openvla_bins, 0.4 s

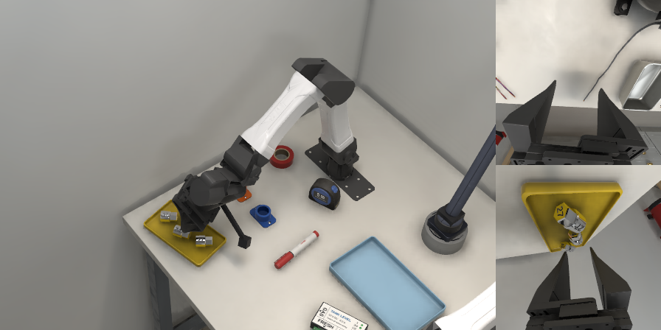R -133 134 1889, -71 31 63, -35 62 -70, 40. L 330 456 1547, -1 67 74, 54 63 -56, 75. Camera 1591, 3 -64 -76

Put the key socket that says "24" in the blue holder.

127 146 146 124 128 131 136 128 128 128 128 128 128 255
